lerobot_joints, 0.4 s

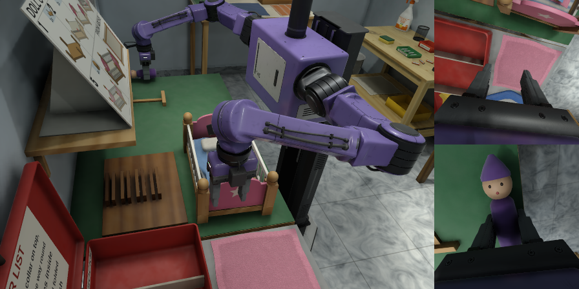R joints 102 84 63 85 -61 -89 -146, 455 -555 36, 0 0 -100, -11 -99 0, 41. L joints 155 81 38 106 59 124 -115, 435 433 232, 0 0 -100, -100 6 0, 55. Torso joints 675. Base. Camera 656 888 793, -29 -72 -63, -94 34 5
{"right_j1.pos": 101.9, "right_j2.pos": 83.6, "right_j3.pos": 63.2, "right_j4.pos": 85.3, "right_j5.pos": -61.2, "right_j6.pos": -89.3, "right_j7.pos": -146.2, "right_grip.pos": 44, "left_j1.pos": 154.5, "left_j2.pos": 81.0, "left_j3.pos": 38.4, "left_j4.pos": 106.0, "left_j5.pos": 58.5, "left_j6.pos": 123.8, "left_j7.pos": -114.6, "left_grip.pos": 58, "t1.pos": 674.7, "forward.pos": 0.0, "left.pos": 0.0, "turn_left.pos": 0.0}

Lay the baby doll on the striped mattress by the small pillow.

{"right_j1.pos": 107.5, "right_j2.pos": 86.3, "right_j3.pos": 65.6, "right_j4.pos": 91.0, "right_j5.pos": -58.4, "right_j6.pos": -99.5, "right_j7.pos": -135.3, "right_grip.pos": 39, "left_j1.pos": 154.6, "left_j2.pos": 81.0, "left_j3.pos": 38.4, "left_j4.pos": 106.0, "left_j5.pos": 58.5, "left_j6.pos": 123.8, "left_j7.pos": -114.6, "left_grip.pos": 58, "t1.pos": 674.7, "forward.pos": 0.0, "left.pos": 0.0, "turn_left.pos": 0.0}
